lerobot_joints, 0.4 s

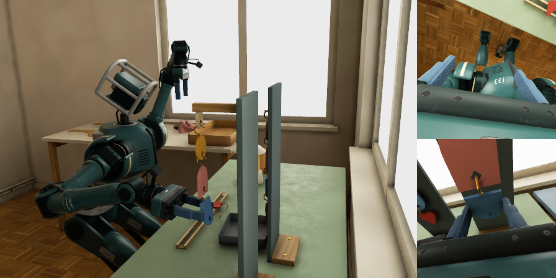R joints 136 101 -121 92 -99 23 1, 518 -622 214, 98 -14 -15, -14 -99 1, 57. L joints 167 32 -108 89 155 -115 62, 248 146 411, 0 0 -100, 0 -100 0, 110. Torso joints 175. Base. Camera 719 -1443 599, -21 95 -23, 98 21 -3
{"right_j1.pos": 135.8, "right_j2.pos": 100.8, "right_j3.pos": -120.9, "right_j4.pos": 92.1, "right_j5.pos": -98.8, "right_j6.pos": 23.4, "right_j7.pos": 1.0, "right_grip.pos": 52, "left_j1.pos": 166.8, "left_j2.pos": 31.7, "left_j3.pos": -108.2, "left_j4.pos": 89.2, "left_j5.pos": 155.4, "left_j6.pos": -115.2, "left_j7.pos": 62.3, "left_grip.pos": 100, "t1.pos": 174.9, "forward.pos": 0.0, "left.pos": 0.0, "turn_left.pos": 0.0}

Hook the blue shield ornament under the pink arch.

{"right_j1.pos": 135.4, "right_j2.pos": 98.6, "right_j3.pos": -115.8, "right_j4.pos": 91.0, "right_j5.pos": -97.2, "right_j6.pos": 38.4, "right_j7.pos": 0.8, "right_grip.pos": 41, "left_j1.pos": 166.8, "left_j2.pos": 31.7, "left_j3.pos": -108.2, "left_j4.pos": 89.2, "left_j5.pos": 155.4, "left_j6.pos": -115.2, "left_j7.pos": 62.3, "left_grip.pos": 100, "t1.pos": 174.9, "forward.pos": 0.0, "left.pos": -0.2, "turn_left.pos": 0.0}
